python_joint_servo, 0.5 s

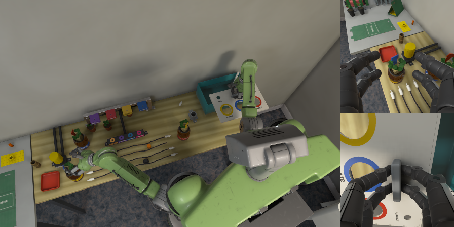R joints 31 6 54 55 67 -157 48, 482 -440 196, -2 1 -100, 98 -19 -3, 7, tips 18 -12 146, 18 12 145, -18 11 146, -18 -12 146. L joints 29 -26 73 66 137 75 -85, 524 545 282, 48 66 -57, 81 -59 0, 57, tips 18 37 147, 18 -37 147, -18 -37 147, -18 37 147. Torso joints 788. Base. Camera -3 323 1446, 40 -25 -88, -49 -87 2
right.servo_j([0.543, 0.109, 0.935, 0.956, 1.176, -2.735, 0.830])
right.gripper.move(0.007)
right.move_thumb(0.018, -0.012, 0.146)
right.move_index(0.018, 0.012, 0.145)
right.move_middle(-0.018, 0.011, 0.146)
right.move_ring(-0.018, -0.012, 0.146)
left.servo_j([0.513, -0.450, 1.278, 1.160, 2.385, 1.301, -1.492])
left.gripper.move(0.057)
left.move_thumb(0.018, 0.037, 0.147)
left.move_index(0.018, -0.037, 0.147)
left.move_middle(-0.018, -0.037, 0.147)
left.move_ring(-0.018, 0.037, 0.147)
torso.move(0.788)
base.move(0.000, 0.000, 0.000)

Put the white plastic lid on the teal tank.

right.servo_j([0.447, 0.729, 0.489, 0.645, 0.939, -2.440, 0.696])
right.gripper.move(0.000)
right.move_thumb(0.018, 0.014, 0.130)
right.move_index(0.018, -0.024, 0.122)
right.move_middle(-0.018, -0.025, 0.123)
right.move_ring(-0.018, 0.026, 0.122)
left.servo_j([0.515, -0.454, 1.280, 1.163, 2.387, 1.302, -1.494])
left.move_index(0.018, -0.036, 0.147)
left.move_middle(-0.018, -0.036, 0.147)
left.move_ring(-0.018, 0.036, 0.147)
